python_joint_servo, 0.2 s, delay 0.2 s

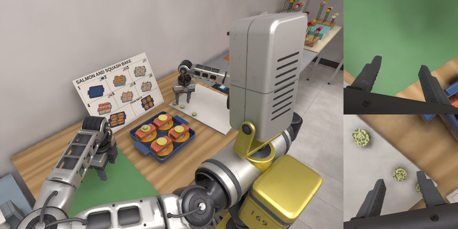R joints 84 33 -80 65 -97 94 56, 567 -235 57, 0 0 -100, 42 91 0, 52. L joints 121 69 -114 117 -78 90 86, 376 300 122, 0 0 -100, 64 -77 0, 62. Torso joints 397. Base. Camera -89 412 755, 57 -50 -65, -64 -77 3
right.servo_j([1.471, 0.573, -1.400, 1.130, -1.700, 1.638, 0.981])
right.gripper.move(0.052)
left.servo_j([2.115, 1.199, -1.996, 2.043, -1.363, 1.563, 1.498])
left.gripper.move(0.062)
torso.move(0.397)
base.move(0.000, 0.000, 0.000)

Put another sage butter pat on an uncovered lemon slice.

right.servo_j([1.427, 0.574, -1.411, 1.128, -1.718, 1.590, 0.979])
